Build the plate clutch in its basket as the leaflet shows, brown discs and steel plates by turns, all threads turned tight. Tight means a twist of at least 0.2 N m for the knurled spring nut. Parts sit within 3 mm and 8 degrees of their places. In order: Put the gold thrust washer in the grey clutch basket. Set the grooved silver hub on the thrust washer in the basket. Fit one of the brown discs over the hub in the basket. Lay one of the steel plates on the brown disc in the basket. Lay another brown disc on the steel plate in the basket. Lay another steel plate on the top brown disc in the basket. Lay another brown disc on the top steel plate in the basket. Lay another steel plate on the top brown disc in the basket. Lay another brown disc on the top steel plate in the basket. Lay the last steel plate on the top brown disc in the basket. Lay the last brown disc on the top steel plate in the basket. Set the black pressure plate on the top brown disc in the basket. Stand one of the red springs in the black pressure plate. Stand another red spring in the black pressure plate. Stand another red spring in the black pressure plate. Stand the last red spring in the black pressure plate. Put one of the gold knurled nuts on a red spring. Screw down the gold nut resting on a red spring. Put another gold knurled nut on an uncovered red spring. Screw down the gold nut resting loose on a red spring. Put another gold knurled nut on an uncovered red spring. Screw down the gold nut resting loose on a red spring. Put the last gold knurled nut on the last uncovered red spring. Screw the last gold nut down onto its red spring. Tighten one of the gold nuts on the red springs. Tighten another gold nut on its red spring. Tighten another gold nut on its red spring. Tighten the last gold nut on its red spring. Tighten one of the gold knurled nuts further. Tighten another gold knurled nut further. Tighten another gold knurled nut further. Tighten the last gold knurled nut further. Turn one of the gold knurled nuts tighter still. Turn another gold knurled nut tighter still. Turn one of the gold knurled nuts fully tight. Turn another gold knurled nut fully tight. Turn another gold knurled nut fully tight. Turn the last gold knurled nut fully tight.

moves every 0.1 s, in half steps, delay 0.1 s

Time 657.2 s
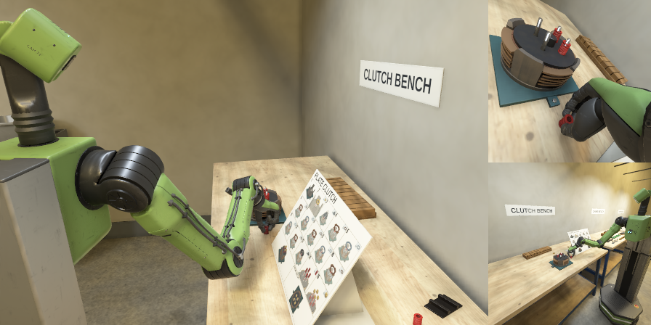C519 R512658528500600500572500570010t515535624i524561625m506559625r490540563e481630440

Rr500500497
R500496500
R500480500r500501497
R499460504500502500500
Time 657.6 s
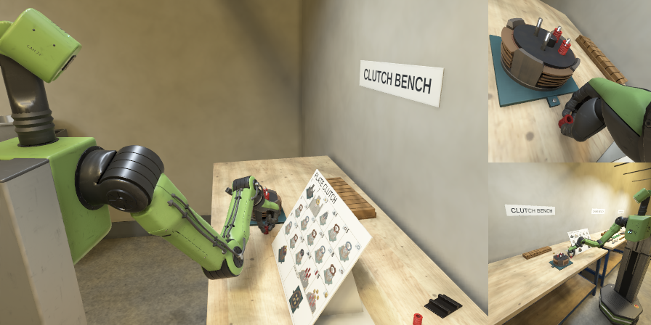C519 R512658528500600500572500570010t515535624i524561625m506558625r490540559e481630440

R494440511
R490428522502500501500r500501499
R483416541502492501500
R477414558499486502500
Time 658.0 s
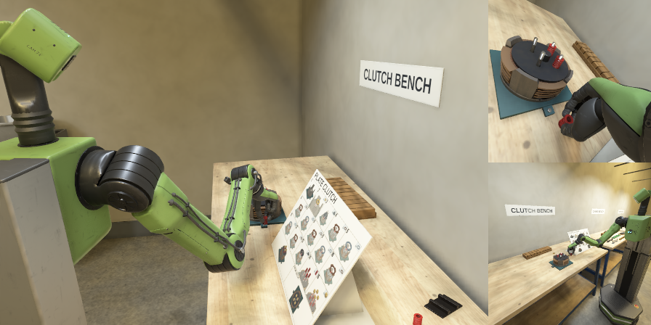C519 R511647530500600501572500569010t515535624i524561625m506558625r490542557e482627445

R474418571496480501500r499501499
R474426582494474500500
R477442594492468499500
R479460603494468498500
